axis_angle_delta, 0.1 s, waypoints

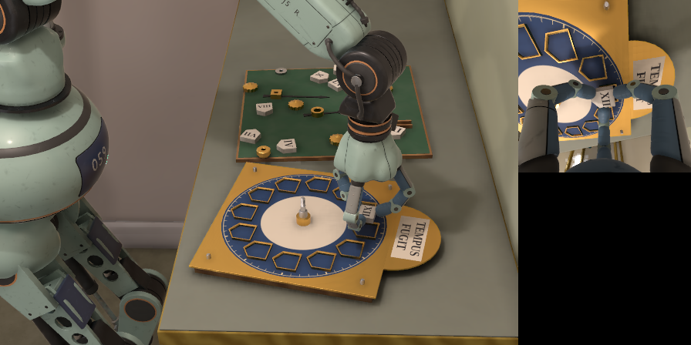R 566 -206 37, -1 1 -100, 67 -74 -1, 28, tips 0 -22 132, 19 10 132, -19 10 132. Base. Camera 597 -1147 781, -16 80 -57, 99 16 -5

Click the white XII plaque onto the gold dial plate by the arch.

position: 0.2 -0.7 -0.6; rotation: -0.54 -0.36 -0.76 0.7; gripper: 1.4; thumb: 0.0 0.6 -0.2; index: -0.9 -0.6 -0.6; middle: 0.8 -0.5 -0.5
base: -0.1 0.1 0.0
